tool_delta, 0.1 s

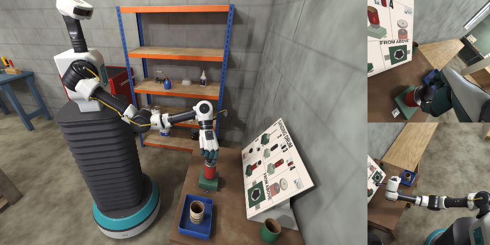R 120 549 560, 1 100 1, 15 1 -99, 25, tips 14 18 124, 15 72 125, 6 45 63, -10 43 56, -22 42 51. Base. Camera 717, 0 54 84, 100 1 0

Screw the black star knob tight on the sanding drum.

R501500500499499539487t501500500m500500500r500500500l500500500 B500500500
